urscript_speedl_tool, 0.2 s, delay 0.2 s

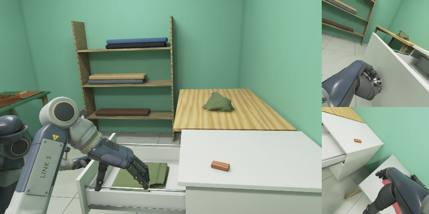R -116 353 473, 0 100 0, 98 0 20, 96, tips 15 -12 123, 21 106 124, 4 106 125, -13 107 122, -28 104 102. L -382 672 1041, 86 50 -11, -12 0 -99, 18, tips 17 -32 123, 21 -61 124, 4 -68 126, -12 -60 122, -28 -61 109. Base. Camera 747, -1 30 95, 100 4 0

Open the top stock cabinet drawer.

speedl(in_tool([0.000, 0.000, 0.000, 0.00, 0.00, 0.00]), a=5) # right
rq_move(0) # right
set_thumb([0.000, 0.000, 0.000]) # right
set_index([0.000, 0.000, 0.000]) # right
set_middle([0.000, 0.000, 0.000]) # right
set_ring([0.000, 0.000, 0.000]) # right
set_little([0.000, 0.000, 0.000]) # right
speedl(in_tool([-0.010, -0.002, -0.017, 0.00, 0.00, 0.00]), a=5) # left
rq_move(245) # left
set_thumb([0.000, 0.000, 0.000]) # left
set_index([0.000, 0.000, 0.000]) # left
set_middle([0.000, 0.000, 0.000]) # left
set_ring([0.000, 0.000, 0.000]) # left
set_little([0.000, 0.000, 0.000]) # left
set_base([0.000, 0.000, 0.00])
